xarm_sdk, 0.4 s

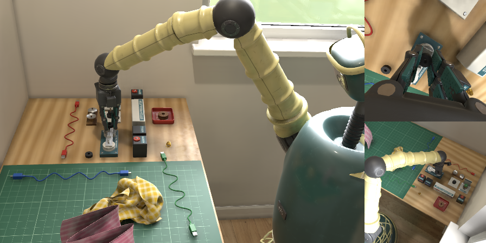R 708 -450 74, 0 0 -100, -99 -17 0, 22. Base. Camera 728 769 877, -20 -82 -54, -98 19 7
arm.set_servo_cartesian([707.8, -449.5, 74.4, 180.0, -0.2, -80.2])
arm.set_gripper_position(163)
base.move(0.0, 0.0, 0.0)

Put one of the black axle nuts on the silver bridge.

arm.set_servo_cartesian([709.0, -449.8, 70.1, 180.0, -0.2, -80.3])
arm.set_gripper_position(93)
base.move(0.1, 0.0, 0.0)
